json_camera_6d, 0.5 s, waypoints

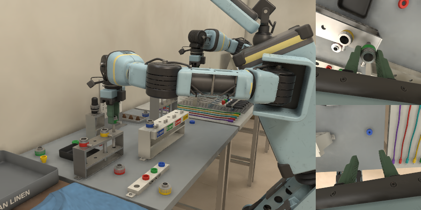R 192 -136 1537, -2 97 25, 33 -23 91, 44. L -168 53 1135, -2 97 25, 34 -23 91, 31. Base. Camera 501, 2 -97 -26
{"right": {"position": [0.192, -0.136, 1.537], "rotation": [-0.944, -0.101, 0.316, 0.331, -0.233, 0.914], "gripper": 0.044}, "left": {"position": [-0.168, 0.053, 1.135], "rotation": [-0.941, -0.105, 0.321, 0.337, -0.231, 0.913], "gripper": 0.031}, "base": [0.000, 0.000, 0.000]}

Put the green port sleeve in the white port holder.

{"right": {"position": [0.191, -0.136, 1.537], "rotation": [-0.944, -0.104, 0.314, 0.330, -0.234, 0.914], "gripper": 0.044}, "left": {"position": [-0.155, -0.055, 1.117], "rotation": [-0.945, -0.104, 0.310, 0.326, -0.231, 0.917], "gripper": 0.025}, "base": [0.000, 0.000, 0.000]}
